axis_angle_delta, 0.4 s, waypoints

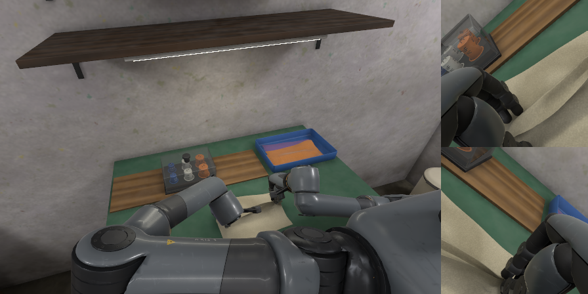R 442 83 57, 2 1 -100, 100 0 2, 0, tips 17 32 123, 23 46 123, 6 43 123, -14 43 57. L 431 274 22, 2 0 -100, -100 0 -2, 34, tips 17 -21 124, 26 -71 125, 6 -72 125, -13 -40 67. Base. Camera -55 386 715, 78 -18 -61, -25 -97 -4

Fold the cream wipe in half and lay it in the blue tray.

right position: 0.0 0.0 0.0; thumb: 0.3 2.4 -0.9; index: -0.1 -1.2 -0.5; middle: 0.0 -0.9 -0.5; ring: 0.0 0.0 0.0
left gripper: 1.9; thumb: 0.0 -0.8 0.0; index: -0.1 1.0 0.0; middle: 0.0 0.8 0.0; ring: 0.0 0.0 0.0
base: 0.0 0.0 0.0
